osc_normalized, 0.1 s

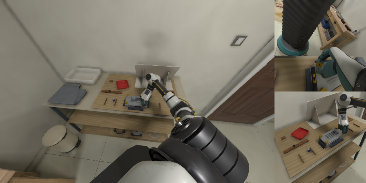R 375 -416 81, 0 1 -100, -18 98 1, 15, tips 15 31 124, 24 61 125, 6 63 125, -10 43 56, -22 42 51. Base. Head -39 45. Camera 57 -57 719, 54 -44 -72, -63 -78 0

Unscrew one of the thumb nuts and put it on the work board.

[-0.003, -0.001, 0.001, 0.000, 0.000, 0.005, 0.99, 0.000, 0.000, 0.000, 0.001, 0.008, 0.004, 0.000, 0.000, 0.000, 0.000, 0.000, 0.000, 0.000, 0.000, 0.000, 0.000, 0.000, 0.000, 0.000, 0.000]
